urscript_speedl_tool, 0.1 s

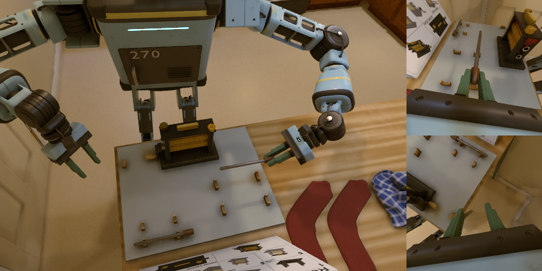R -291 693 395, 37 91 -22, -52 1 -86, 44. L 243 742 463, -81 53 -25, -23 11 97, 17. Base. Camera 872, 4 80 60, 100 -4 0

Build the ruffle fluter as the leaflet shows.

speedl(in_tool([0.000, 0.000, 0.000, 0.00, 0.00, 0.00]), a=5) # right
rq_move(153) # right
speedl(in_tool([-0.079, 0.221, -0.021, 0.01, 0.02, -0.02]), a=5) # left
rq_move(255) # left
set_base([0.000, 0.000, 0.00])
